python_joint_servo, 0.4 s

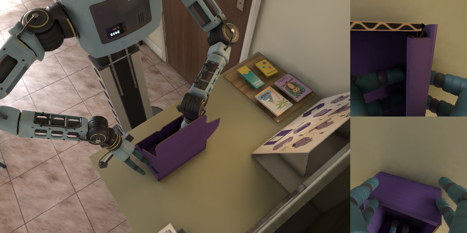R joints 75 68 -114 123 52 -39 -118, 393 -192 54, 28 30 -91, -94 -9 -32, 88, tips 19 -52 131, 19 52 131, -19 52 130, -19 -56 130. L joints 44 21 -77 87 48 -84 -26, 410 46 -7, 0 0 -100, 0 100 0, 12, tips 19 16 107, 19 -11 107, -19 -12 107, -19 16 108. Torso joints 770. Base. Camera 819 -288 938, -47 30 -83, 59 80 -5
right.servo_j([1.308, 1.189, -1.996, 2.143, 0.900, -0.682, -2.066])
right.gripper.move(0.088)
right.move_thumb(0.019, -0.052, 0.131)
right.move_index(0.019, 0.052, 0.131)
right.move_middle(-0.019, 0.052, 0.130)
right.move_ring(-0.019, -0.056, 0.130)
left.servo_j([0.774, 0.359, -1.339, 1.526, 0.836, -1.461, -0.448])
left.gripper.move(0.012)
left.move_thumb(0.019, 0.016, 0.107)
left.move_index(0.019, -0.011, 0.107)
left.move_middle(-0.019, -0.012, 0.107)
left.move_ring(-0.019, 0.016, 0.108)
torso.move(0.770)
base.move(0.000, 0.000, 0.000)

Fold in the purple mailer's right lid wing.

right.servo_j([1.307, 1.166, -2.000, 2.119, 0.926, -0.695, -2.074])
right.move_middle(-0.019, 0.053, 0.130)
right.move_ring(-0.019, -0.043, 0.133)
left.servo_j([0.856, 0.454, -1.248, 1.809, 0.944, -1.678, -0.389])
left.gripper.move(0.111)
left.move_thumb(0.019, 0.065, 0.131)
left.move_index(0.019, -0.064, 0.132)
left.move_middle(-0.019, -0.064, 0.132)
left.move_ring(-0.019, 0.066, 0.131)
